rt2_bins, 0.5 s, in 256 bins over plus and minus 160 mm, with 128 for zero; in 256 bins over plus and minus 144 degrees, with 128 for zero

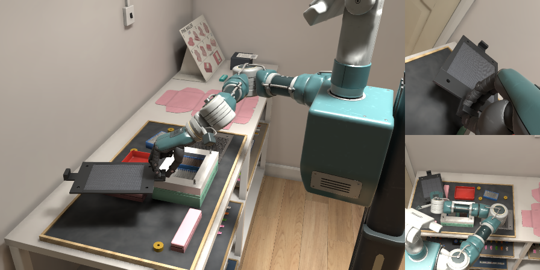R 466 88 147, 17 9 -98, 89 41 19, 6, tips 15 38 124, 24 59 126, 7 59 126, -10 42 56, -22 42 51. Base. Camera 21 855 743, 35 -81 -48, -91 -41 2

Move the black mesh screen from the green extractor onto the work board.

0 112 183 80 128 129 115 255 128 127 129 128 128 128 128 127 127 128 129 128 128 128 128 128 128 128
